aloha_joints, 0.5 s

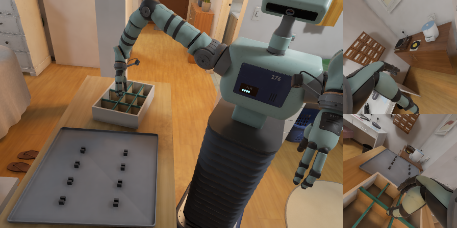R joints -15 120 -76 90 26 72 25, 116 -609 147, -3 20 -98, 96 26 3, 49, tips 13 9 105, 17 70 105, 3 70 106. L joints 110 61 -76 105 112 -98 100, 497 117 443, 0 0 -100, -100 0 0, 81, tips 13 10 103, 18 -89 104, 3 -90 105. Torso joints 329. Base. Camera 892 -13 749, -75 -30 -59, -45 88 12
[1.914, 1.062, -1.321, 1.826, 1.953, -1.715, 1.738, 1.00, 0.013, 0.010, 0.103, 0.018, -0.089, 0.104, 0.003, -0.090, 0.105, -0.261, 2.094, -1.326, 1.577, 0.461, 1.257, 0.443, 0.60, 0.013, 0.009, 0.105, 0.017, 0.070, 0.105, 0.003, 0.070, 0.106, 0.329, 0.000, 0.000, 0.000]

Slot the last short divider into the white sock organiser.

[1.915, 1.060, -1.322, 1.825, 1.953, -1.716, 1.740, 1.00, 0.013, 0.010, 0.103, 0.018, -0.089, 0.104, 0.003, -0.090, 0.105, -0.267, 2.225, -1.369, 1.615, 0.426, 1.388, 0.437, 0.61, 0.013, 0.008, 0.105, 0.017, 0.071, 0.105, 0.003, 0.070, 0.106, 0.329, 0.000, 0.000, 0.000]
